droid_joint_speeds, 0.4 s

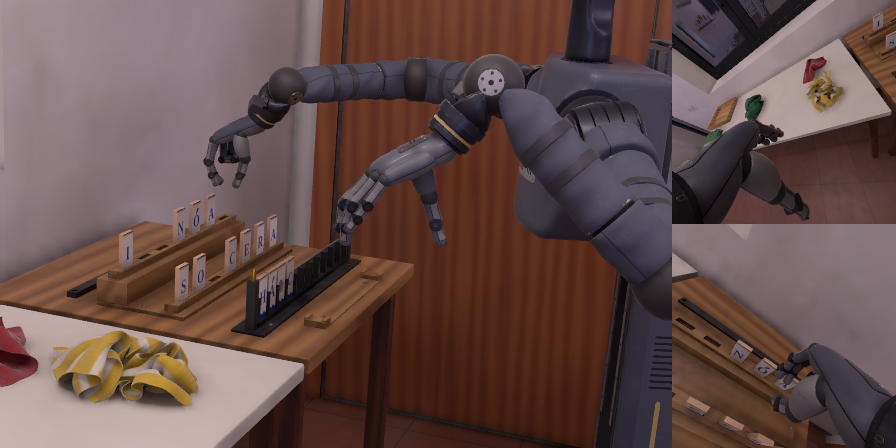R joints 85 58 -87 94 -126 68 -116, 633 -356 173, 3 0 -100, 93 -36 2, 22, tips 14 28 125, 24 65 126, 6 65 125, -10 40 66, -22 39 59. L joints -13 69 50 127 78 -97 20, 381 438 293, 0 0 -100, -100 0 0, 96, tips 15 12 123, 21 -106 124, 4 -106 125, -13 -107 122, -28 -104 102. Torso joints 648. Base. Camera 515 1777 654, -5 -97 -25, -100 3 6

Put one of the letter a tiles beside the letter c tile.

[-0.07, -0.06, 0.02, -0.58, 0.16, -0.30, -0.45, 0.77, 0.000, 0.000, 0.000, 0.000, 0.000, 0.000, 0.000, 0.000, 0.000, 0.000, 0.000, 0.000, 0.000, 0.000, 0.000, 0.00, 0.00, 0.00, 0.00, 0.00, 0.00, 0.00, 0.00, 0.000, 0.000, 0.000, 0.000, 0.000, 0.000, 0.000, 0.000, 0.000, 0.000, 0.000, 0.000, 0.000, 0.000, 0.000, 0.000, 0.000, 0.000, 0.000]
